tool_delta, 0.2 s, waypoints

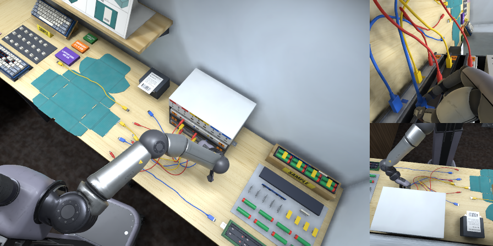R 151 1047 411, 33 83 45, -81 0 58, 4, tips 13 27 104, 13 51 106, 5 38 53, -8 36 47. Base. Camera 1130, 5 89 45, 100 -5 0

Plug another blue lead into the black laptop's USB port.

R499500498500500500496t501512496i502487496m500500500r500499500 B500500500
